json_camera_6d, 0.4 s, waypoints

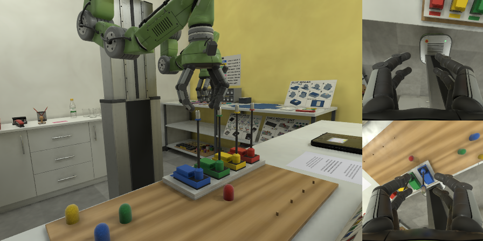R 52 -40 525, 3 99 17, -98 7 -20, 47, tips 18 -32 147, 18 32 147, -18 31 147, -18 -32 147. L 127 -95 929, 3 99 16, -72 14 -68, 49, tips 18 33 147, 18 -32 147, -18 -32 147, -18 32 147. Base. Camera 1057, -3 -99 -17
{"right": {"position": [0.052, -0.040, 0.525], "rotation": [0.207, 0.157, -0.966, -0.978, 0.067, -0.198], "gripper": 0.047, "thumb": [0.018, -0.032, 0.147], "index": [0.018, 0.032, 0.147], "middle": [-0.018, 0.031, 0.147], "ring": [-0.018, -0.032, 0.147]}, "left": {"position": [0.127, -0.095, 0.929], "rotation": [0.696, 0.095, -0.712, -0.718, 0.139, -0.682], "gripper": 0.049, "thumb": [0.018, 0.033, 0.147], "index": [0.018, -0.032, 0.147], "middle": [-0.018, -0.032, 0.147], "ring": [-0.018, 0.032, 0.147]}, "base": [0.000, 0.000, 0.000]}

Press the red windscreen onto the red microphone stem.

{"right": {"position": [0.075, 0.032, 0.516], "rotation": [0.364, 0.139, -0.921, -0.931, 0.094, -0.354], "gripper": 0.048, "thumb": [0.018, -0.032, 0.147], "index": [0.018, 0.032, 0.147], "middle": [-0.018, 0.032, 0.147], "ring": [-0.018, -0.032, 0.147]}, "left": {"position": [0.127, -0.095, 0.928], "rotation": [0.695, 0.096, -0.712, -0.718, 0.140, -0.682], "gripper": 0.050, "thumb": [0.018, 0.033, 0.147], "index": [0.018, -0.032, 0.147], "middle": [-0.018, -0.032, 0.147], "ring": [-0.018, 0.032, 0.147]}, "base": [0.000, 0.000, 0.000]}
